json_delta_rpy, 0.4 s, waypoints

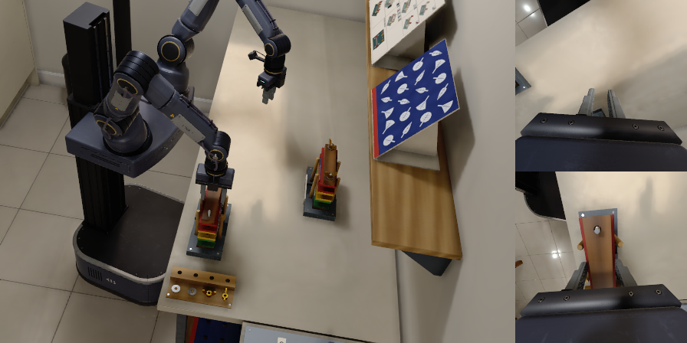R 427 -253 169, 1 0 -100, 97 26 1, 51. L 430 202 241, 0 0 -100, 26 96 0, 24. Base. Camera 822 -1353 1535, -16 67 -72, 92 36 13

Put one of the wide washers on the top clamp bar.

{"right": {"position": {"x": 1.1, "y": -26.6, "z": 43.1}, "rotation": {"roll": 0.0, "pitch": 0.0, "yaw": -0.4}, "grip": 0.37}, "left": {"position": {"x": -0.2, "y": -0.1, "z": 0.2}, "rotation": {"roll": 0.1, "pitch": -0.1, "yaw": 0.0}}}
